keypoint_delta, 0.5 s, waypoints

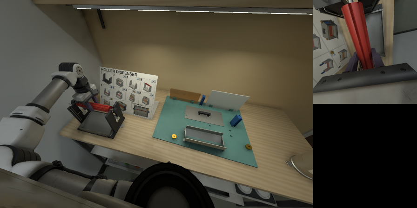R -361 445 411, 0 100 0, -24 0 -97, 38. Base. Head 14 46. Camera 604, 0 72 69, 100 0 0

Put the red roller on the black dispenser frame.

R499570499492500463510500537 B499500500
